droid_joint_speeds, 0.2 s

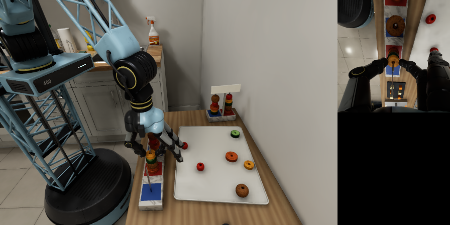R joints 23 43 11 105 -14 34 -23, 692 -162 120, 0 0 -100, 94 34 0, 27, tips 0 -27 175, 30 102 174, 0 23 177, -30 96 176. Torso joints 579. Camera 922 -511 546, -33 76 -56, 93 35 -7

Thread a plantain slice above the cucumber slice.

[-0.01, 0.02, -0.01, 0.00, 0.00, -0.02, 0.00, 0.91, 0.000, -0.033, 0.008, 0.000, -0.026, 0.021, 0.000, 0.040, 0.010, 0.000, 0.000, 0.000, 0.000]
